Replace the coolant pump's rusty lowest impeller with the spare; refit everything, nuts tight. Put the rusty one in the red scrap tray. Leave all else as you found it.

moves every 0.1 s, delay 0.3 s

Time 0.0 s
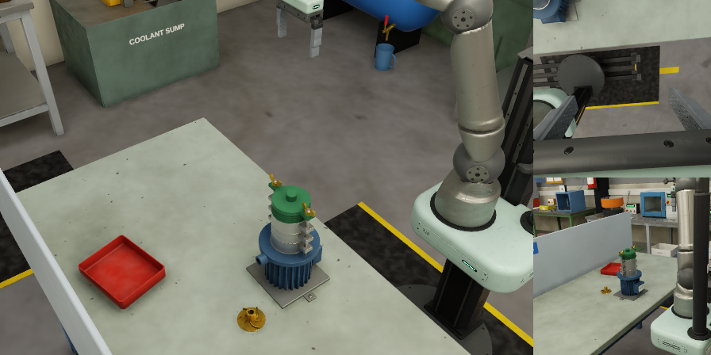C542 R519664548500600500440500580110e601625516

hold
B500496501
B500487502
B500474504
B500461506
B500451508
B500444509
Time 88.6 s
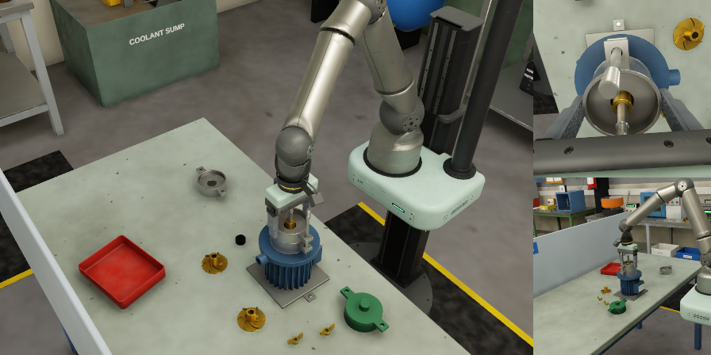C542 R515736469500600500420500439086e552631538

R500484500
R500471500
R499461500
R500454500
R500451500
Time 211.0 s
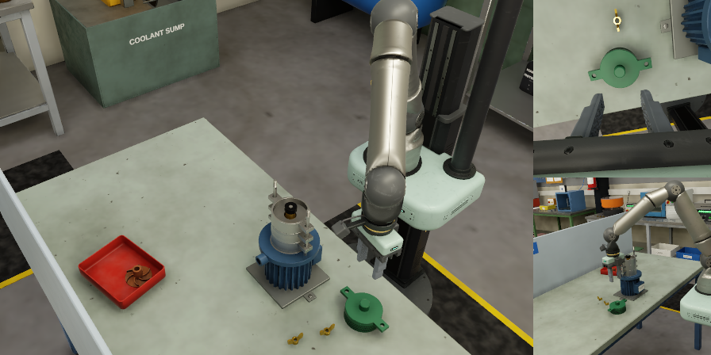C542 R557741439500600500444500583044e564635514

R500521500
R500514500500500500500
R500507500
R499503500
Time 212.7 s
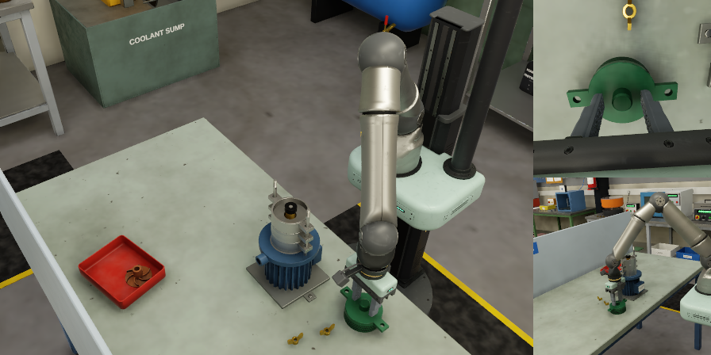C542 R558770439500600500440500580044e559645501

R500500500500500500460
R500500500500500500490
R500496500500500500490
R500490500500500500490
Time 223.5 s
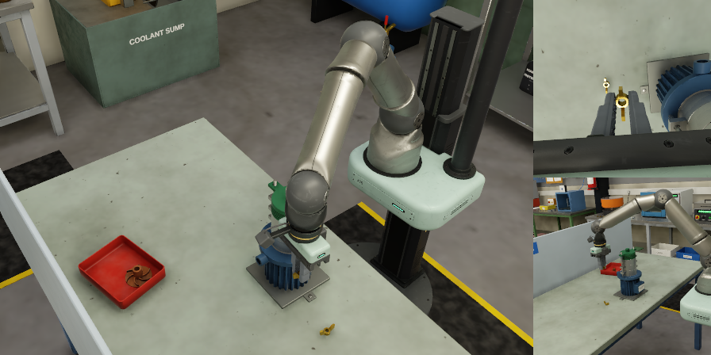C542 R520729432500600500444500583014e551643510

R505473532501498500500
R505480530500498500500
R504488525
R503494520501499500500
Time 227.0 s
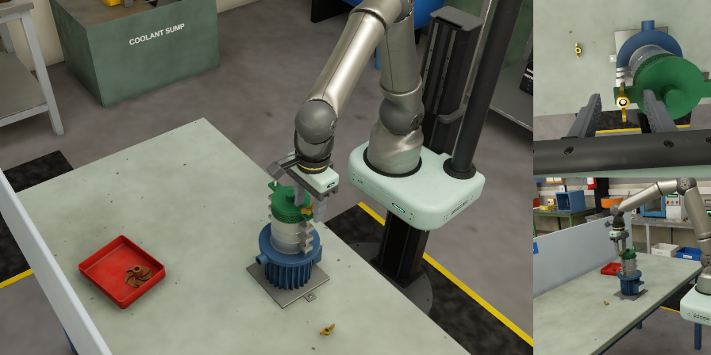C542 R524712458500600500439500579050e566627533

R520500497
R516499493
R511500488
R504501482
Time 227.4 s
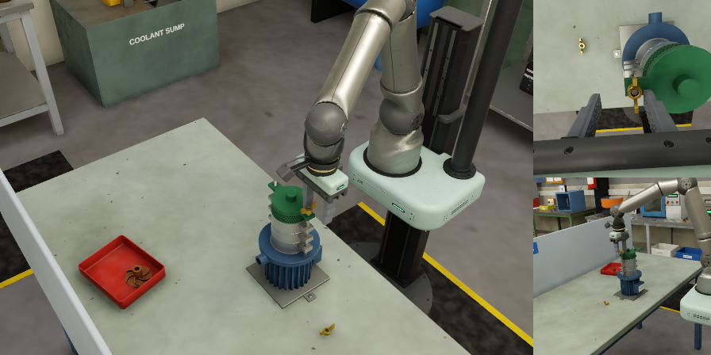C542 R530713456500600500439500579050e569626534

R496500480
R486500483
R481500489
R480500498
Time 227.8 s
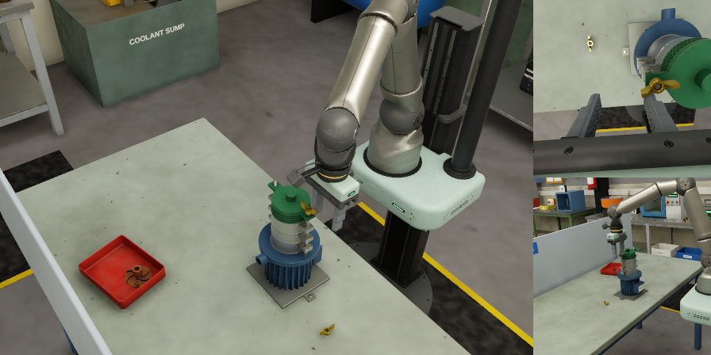C542 R532713450500600501439499580051e567628529

R482501506
R489500512
R495500518
R504500520
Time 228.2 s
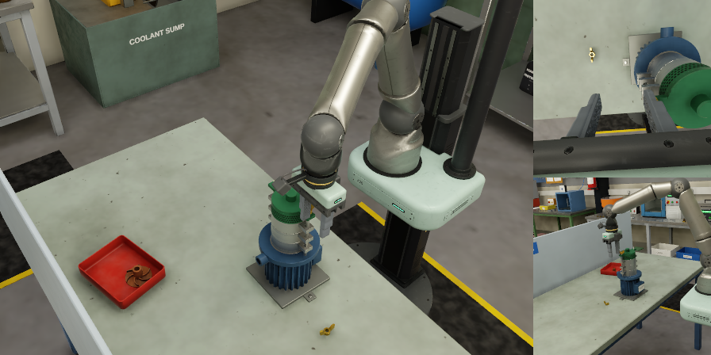C542 R526713448500600500439500580050e563630527

R513500518
R519500511
R521500504
R518500494
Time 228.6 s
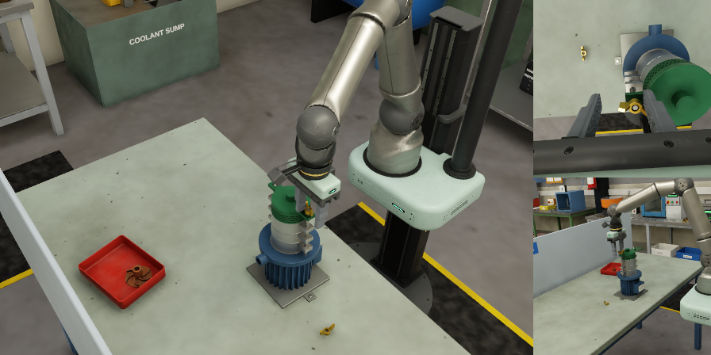C542 R525713455500600500439500579050e565628531

R512500487
R504500482
R495500480
R486501483
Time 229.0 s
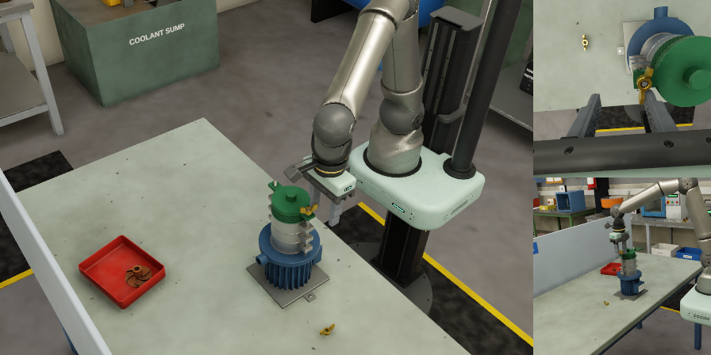C542 R533713454500600500439500580051e569627532

R481501488
R480500497
R482500506
R489500513
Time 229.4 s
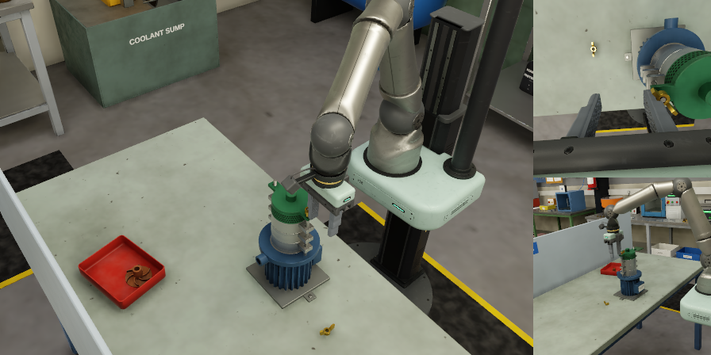C542 R530713448500600501439500580050e565629528

R495500518
R504500520
R513500518
R519500511
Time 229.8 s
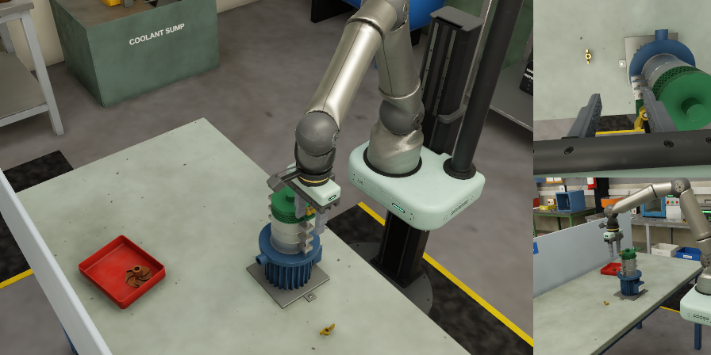C542 R524713452500600500439500579050e564629529

R521500503
R517500494
R512500487
R505500482
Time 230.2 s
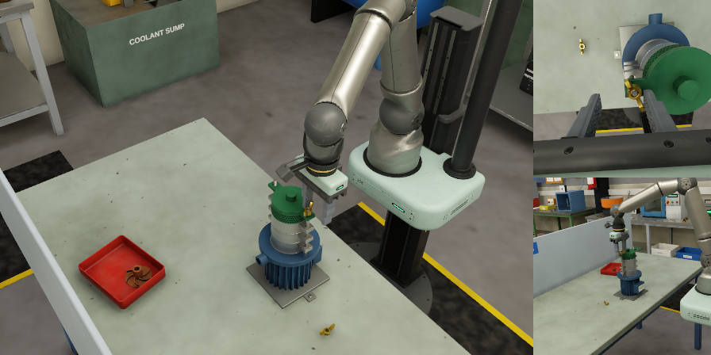C542 R529713457500600500439500579050e568627533

R496500480
R487500484
R481500488
R479500497
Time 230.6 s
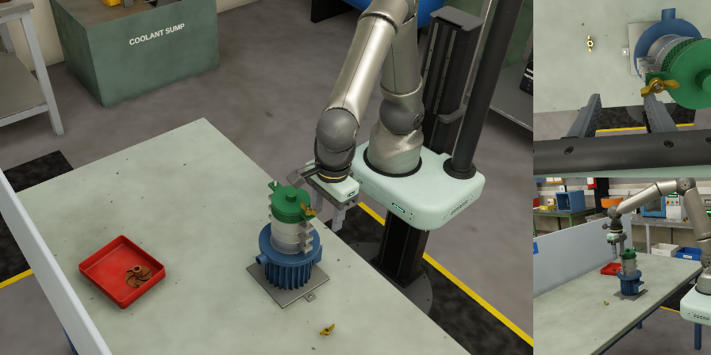C542 R533713451500600500439500579050e568627531

R482501506
R489500513
R495500518
R504500520
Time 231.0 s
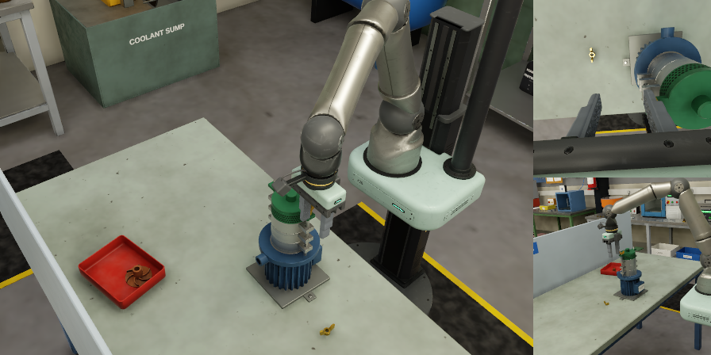C542 R525713448500600500439500579050e563630527

R513500518
R519500511
R521500504
R517500494
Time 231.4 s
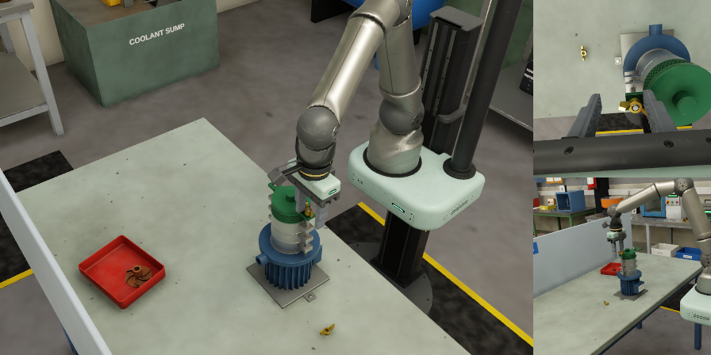C542 R526713455500600500439500579050e566627532

R512500487
R504500482
R496500480
R487501483
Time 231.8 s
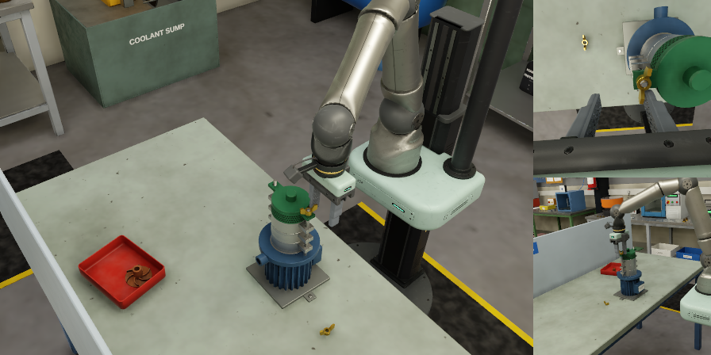C542 R533713454500600500439500580051e569627532

R481501488
R479500497
R481500506
R489500513
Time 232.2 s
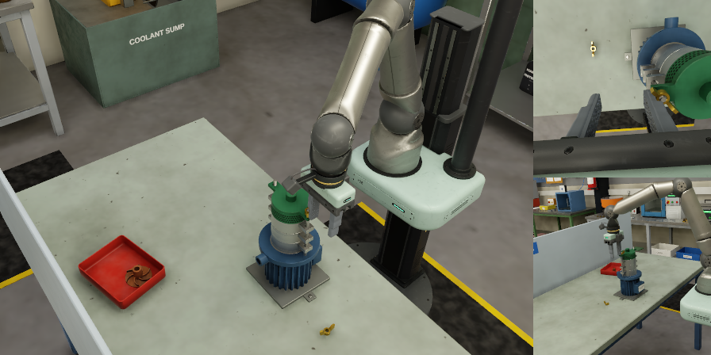C542 R530713448500600501439500580050e565629528

R495500518
R504500520
R513500518
R519500511
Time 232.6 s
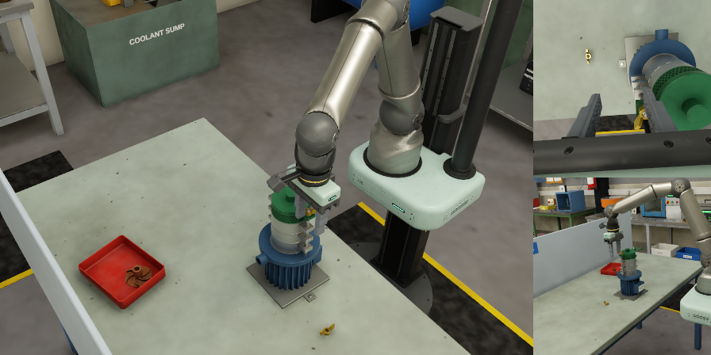C542 R524713450500600500439500579050e563630528

R520500504
R507500500
R491500500
R482500503
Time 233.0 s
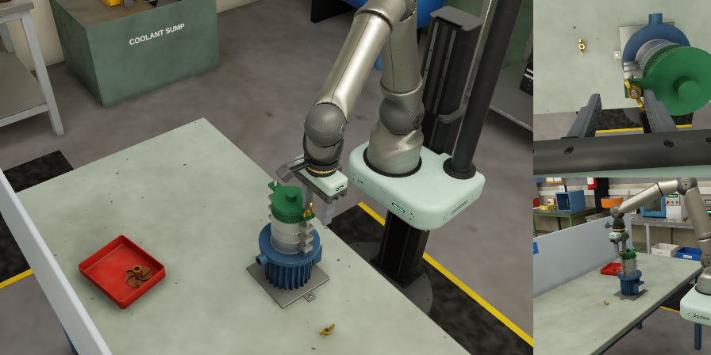C542 R530713457500600500439500579050e569626533

R483500505
R490500504
R496500501
hold
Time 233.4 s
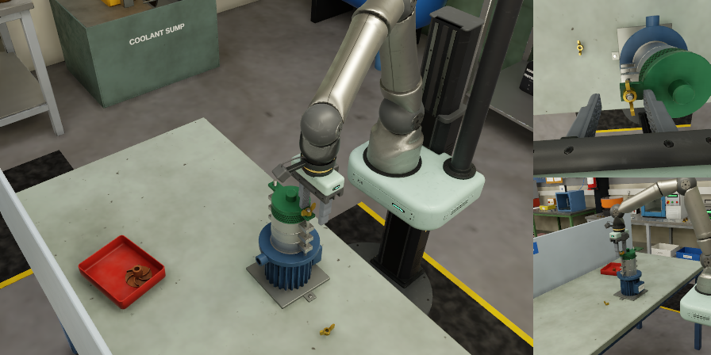C542 R526713457500600500439500579050e567627533

hold
R500493500
R501485499
R502477496500501500500
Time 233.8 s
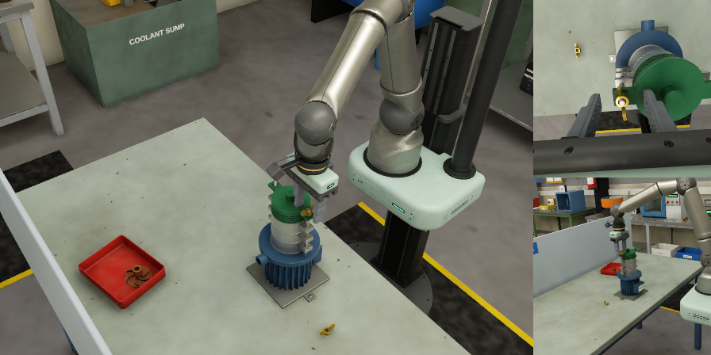C542 R524713458500600500439500579050e566627533

R504474491500502500486
R507478483500502500500
R510487476500502500500e492505489
R513501467500502500500
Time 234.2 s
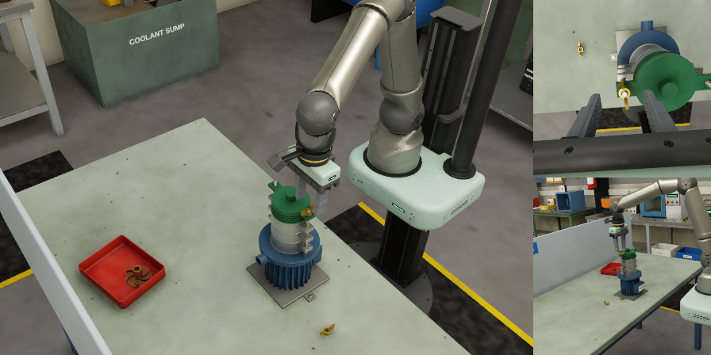C542 R525704456500600500440500580039e568627533

R515514462500503500500
R517530460
R515542463499502500500
R512552470499503500500
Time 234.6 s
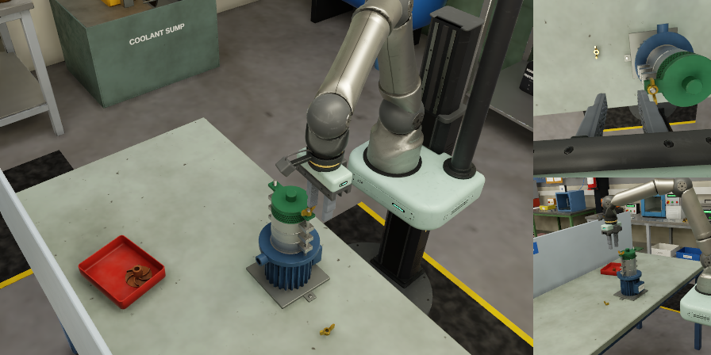C542 R529702445500600500443500582036e565629528

R509557479
R505561488500501500500
R501561495
R501556498
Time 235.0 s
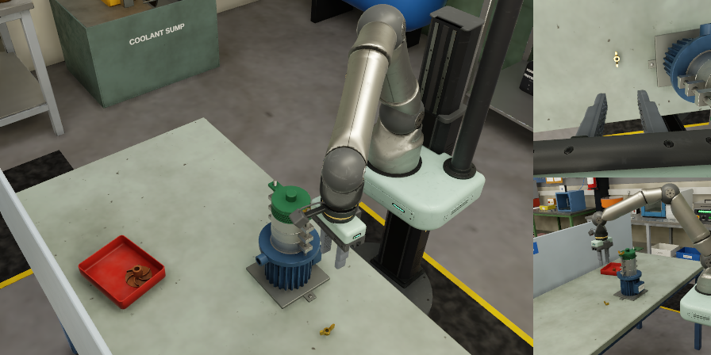C542 R536725429500600500446500584036e559638512

R500550500
R500544501
R500538500
R500530500e492512491
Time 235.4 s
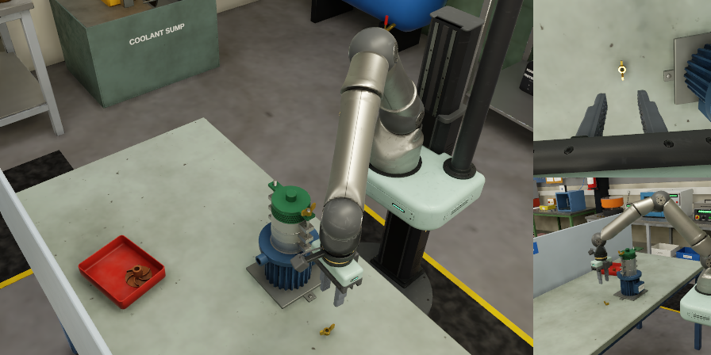C542 R536750428500600501446500584036e555646503

R500524500
R500517500
R500510500
R500505501
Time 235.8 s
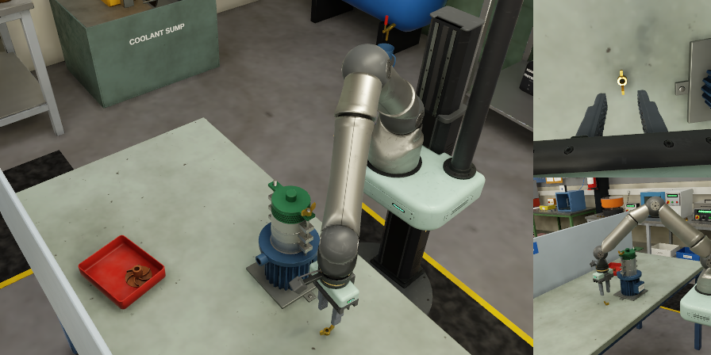C542 R536764428500600500446500584036e551651499

hold
hold
hold
R500504499
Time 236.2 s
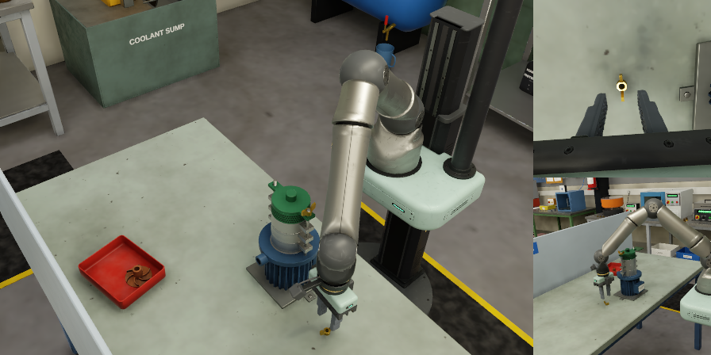C542 R536767428500600500446500584036e551653498

R500510499
R499516500
R500518500
R500518500500501500500
R500515500
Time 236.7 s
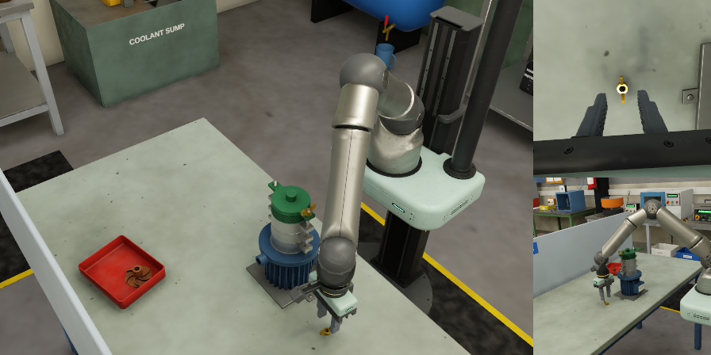C542 R536771428500600500446500584036e550655496

R500511500
R500507500
R500503500
R500501500500500500464
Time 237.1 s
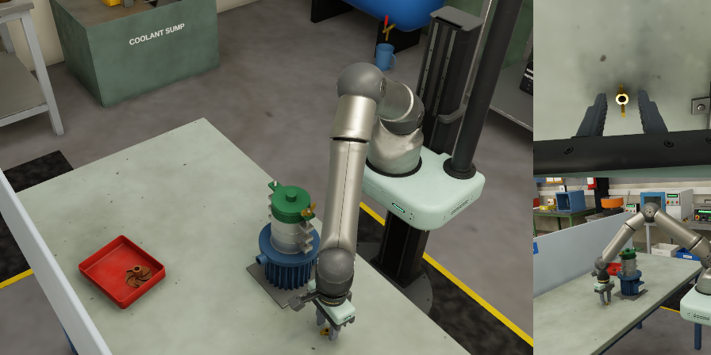C542 R536778428500600500447500585036e549658493

hold
hold
hold
R500499500
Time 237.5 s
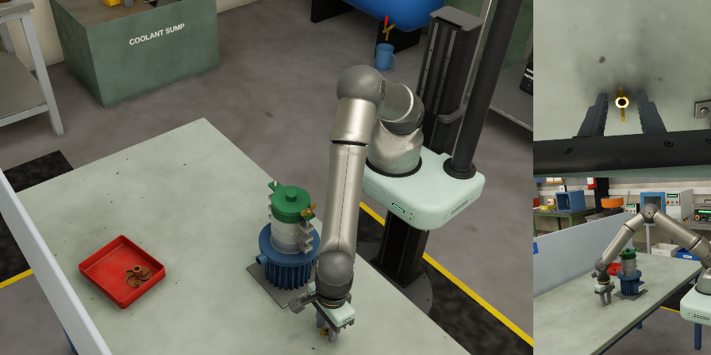C542 R536779428500600500447500585014e549658493

R500493500
R500485500
R500475500
R500467500
R500457500
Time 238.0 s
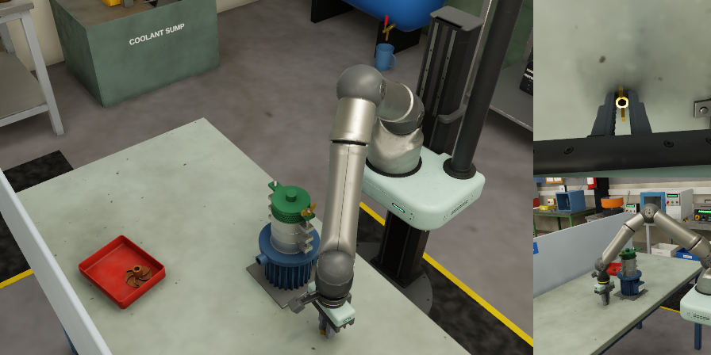C542 R536778428500600500447500585014e549658493

R500448501
R499442501
R498439502500499500500e508479523
R497439505e508480524
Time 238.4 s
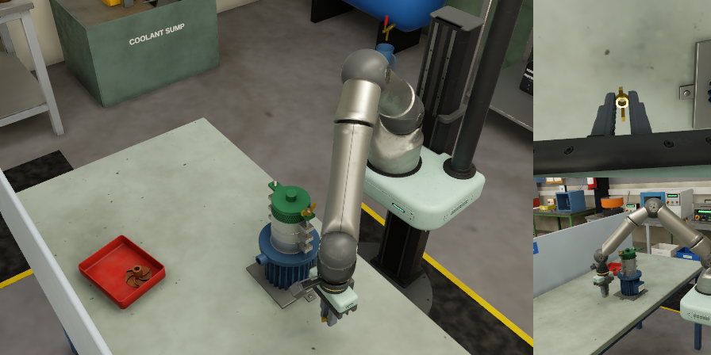C542 R536764428500600500447500585014e552651499

R495439509500499500500e509481524
R493442513
R490447518501499500500
R487451524501498500500
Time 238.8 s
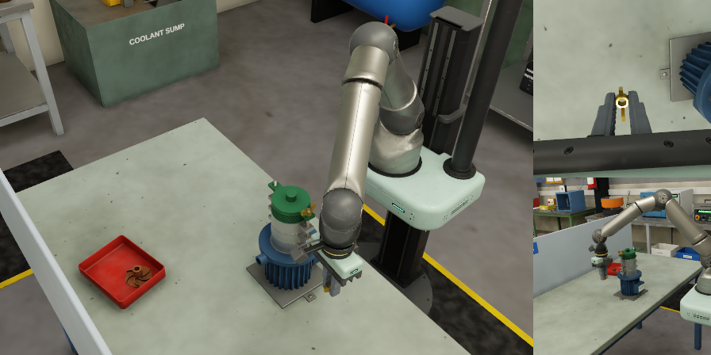C542 R535737429500600500446500584014e556641509

R484456529500498500500
R480464535
R478473539500499500500
R475482544501498500500
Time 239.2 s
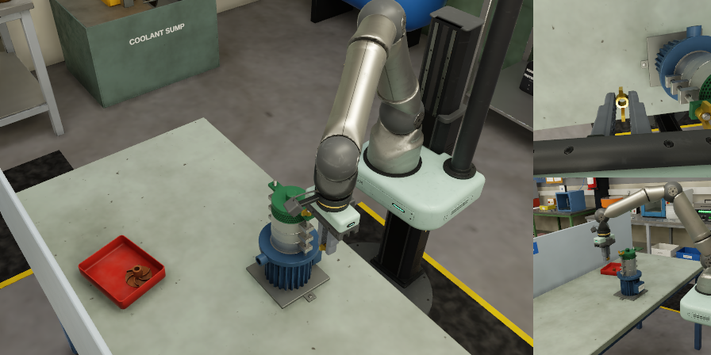C542 R531713437500600500445500583014e561633520

R473489547
R474498546500499500500
R477505542500498500500
R480509536
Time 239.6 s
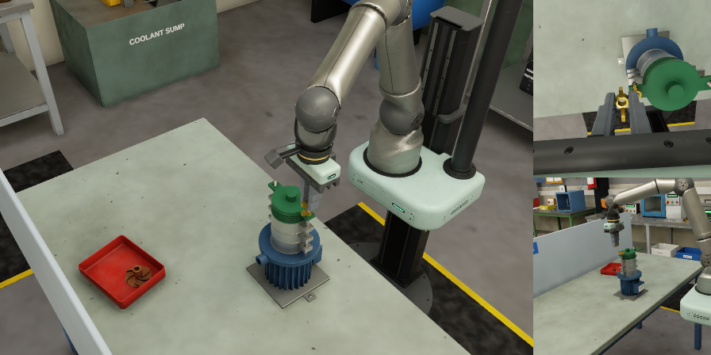C542 R520700457500600500442500582014e566627535

R483511530501499500500
R486512524
R490512518500499500500
R494510511
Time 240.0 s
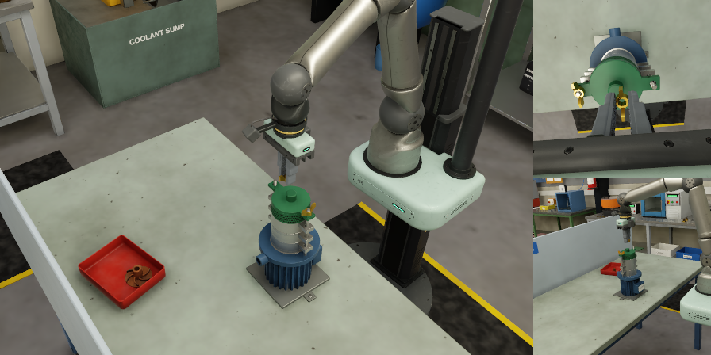C542 R510702474500600500441500581014e569625541

R497507505500499500500
R498504502
hold
R500500500
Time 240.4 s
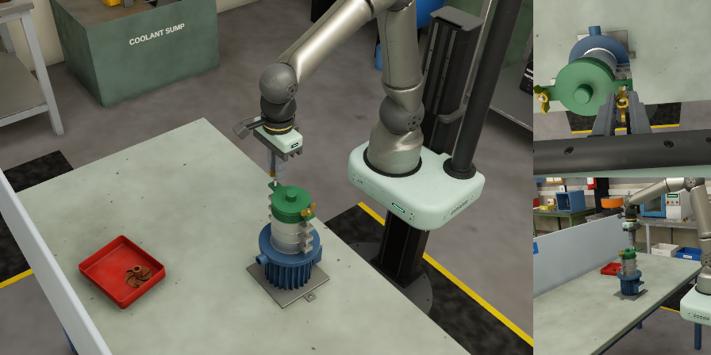C542 R506707481500600500440500580014e569625542

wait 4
R500501500
R500503499
R500505499
R500505500
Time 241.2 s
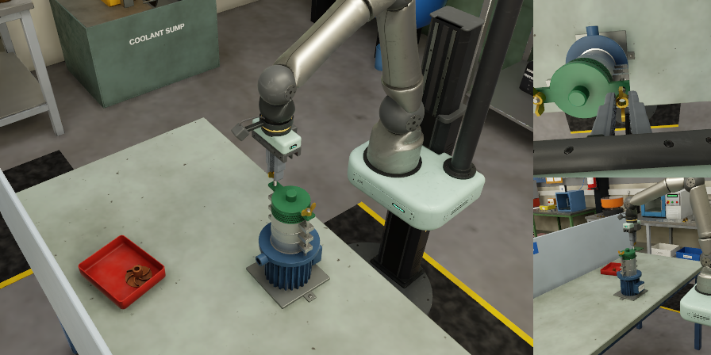C542 R506708481500600500439500579014e568625542

R500505501
R500505500
R500505500
R500505500
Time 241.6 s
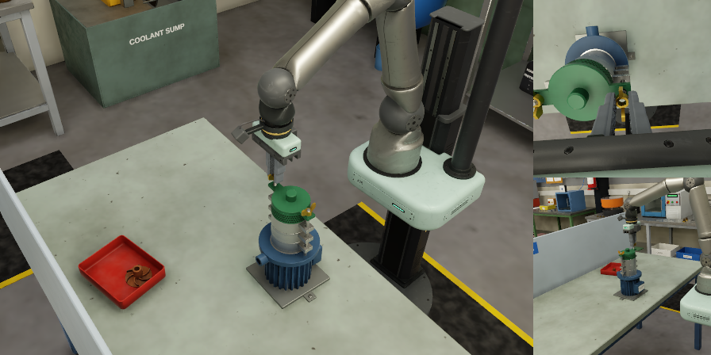C542 R506709481500600500439500579014e568625542

R500506500
R500504500
R500500500
hold
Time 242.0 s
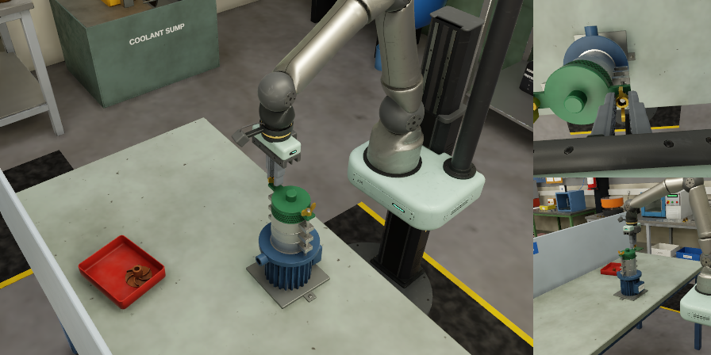C542 R506712481500600500439500579014e567625542

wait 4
R500500500500500500536
hold
R500500499
hold
R500500500
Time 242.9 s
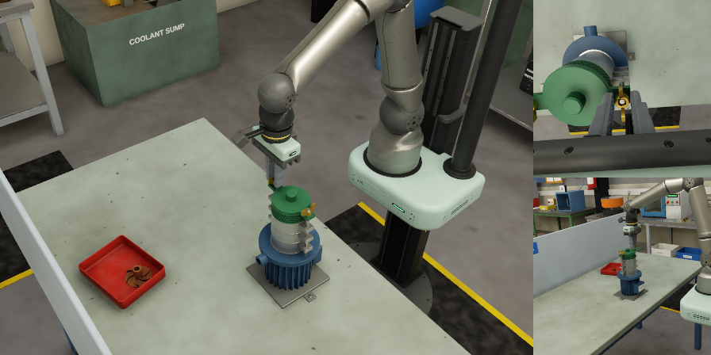C542 R506712481500600500439500579050e567625542

R495501503
R488501505
R483501504
R481501503
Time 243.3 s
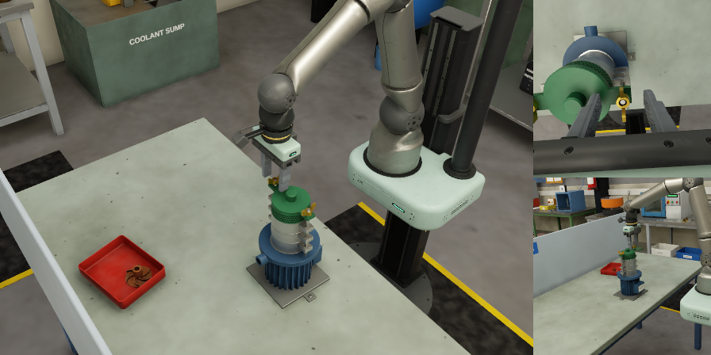C542 R506712481500600500439500579050e567625542

R484500507
R489500513
R496500518
R504500520
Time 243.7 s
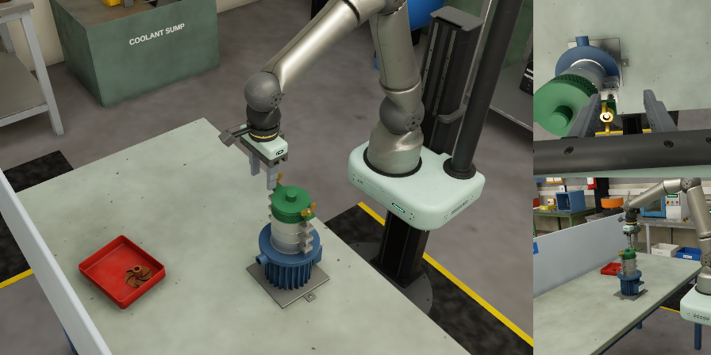C542 R498713483500600500439500579051e563626541

R514500517
R519500511
R520499503
R518500494
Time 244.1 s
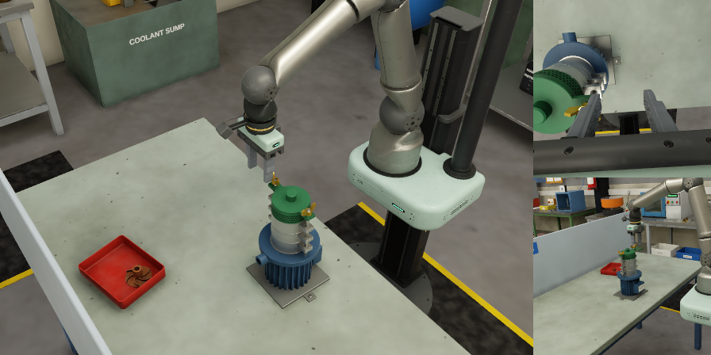C542 R498713490500600500440500580050e565625543

R512500487
R505500482
R495500481
R487500483
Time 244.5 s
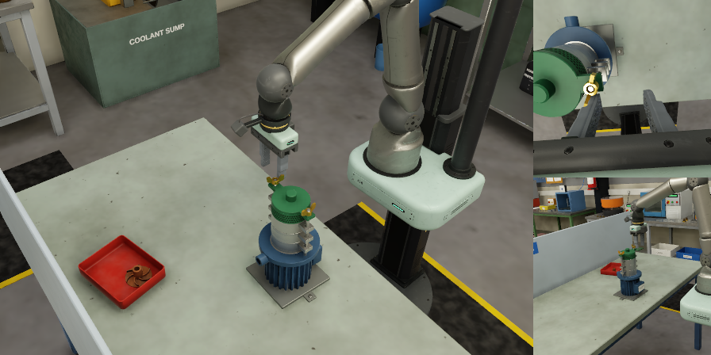C542 R506713490500600500439500580050e571624545

R481500489
R479501496
R483500506
R488500514
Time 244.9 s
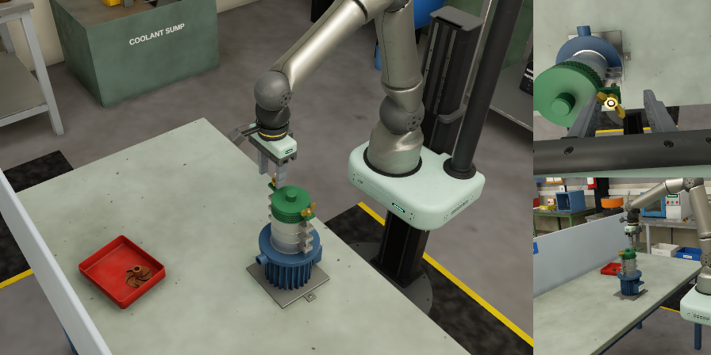C542 R502713482500600500439500579050e565626541

R496500518
R504500520
R513500517
R519500512
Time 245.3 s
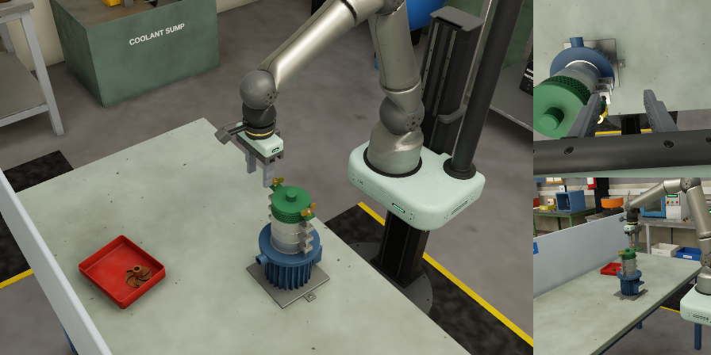C542 R497713487500600500439500579050e563626542

R521500503
R518500494
R511500487
R505500482
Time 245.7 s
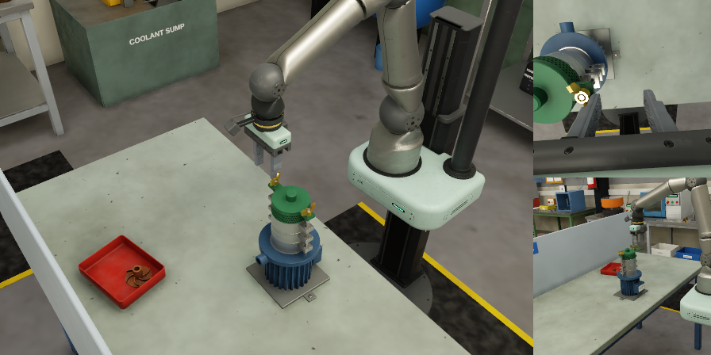C542 R504713492500600500440500580050e570624545

R495500480
R487500483
R481500489
R479500496
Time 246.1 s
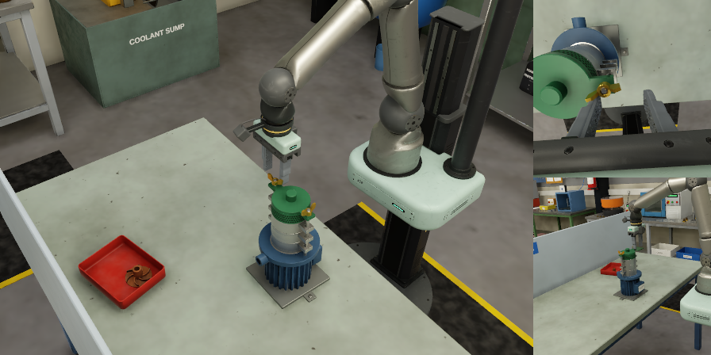C542 R506713486500600500439500579050e570624544

R483500506
R489501514
R496500518
R504500520
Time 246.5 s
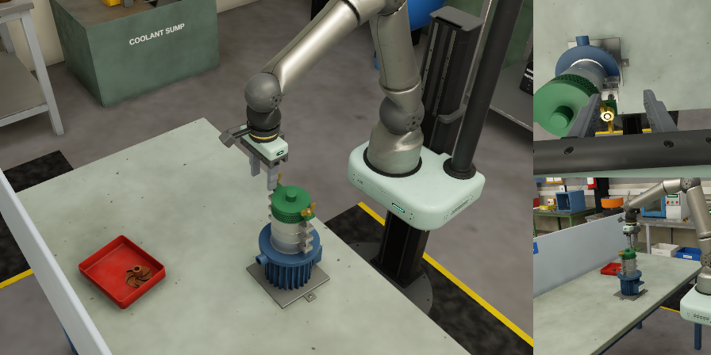C542 R498713483500600500439500579051e563627540

R514500517
R519500512
R520500503
R518500494
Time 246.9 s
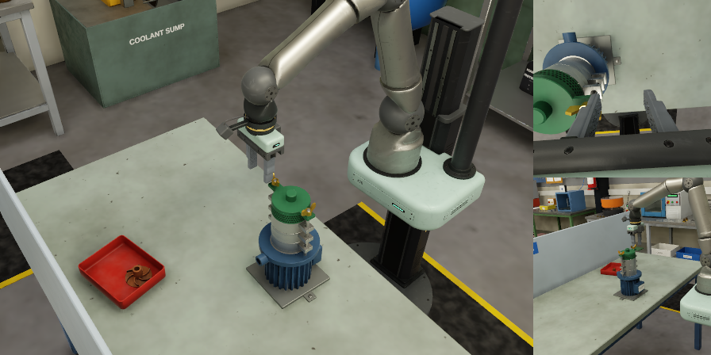C542 R499713490500600500440500580050e567625544

R511500487
R505500482
R495500480
R487500483
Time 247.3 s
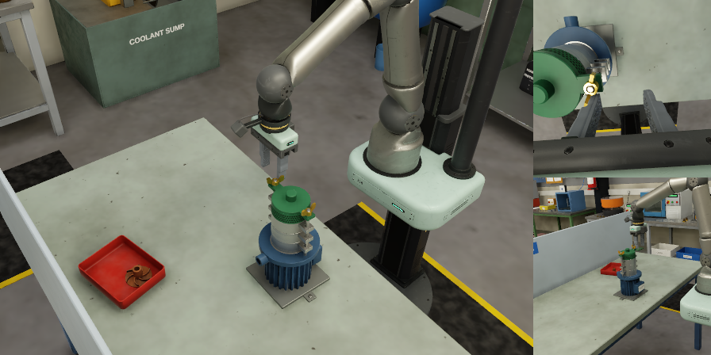C542 R506713490500600500440500580050e571624545

R481500489
R479501496
R483501506
R489500513
